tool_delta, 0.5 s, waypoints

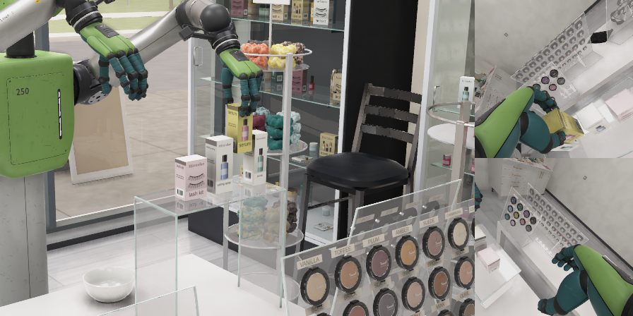R -222 254 1516, 6 99 11, 86 0 -50, 72, tips 15 4 125, 21 90 126, 4 92 125, -12 90 122, -28 94 107. L 9 330 1737, 1 100 0, -65 1 76, 34, tips 15 -21 124, 24 -70 126, 6 -71 125, -10 -41 58, -21 -40 53. Camera 822, 1 25 97, 100 -2 0

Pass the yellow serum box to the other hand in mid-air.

R547485510500538505496t499501499i500497500m500496500r500499500l501498501 L503509435500523495485t502478494i499511498m499510497r500499498l500499499
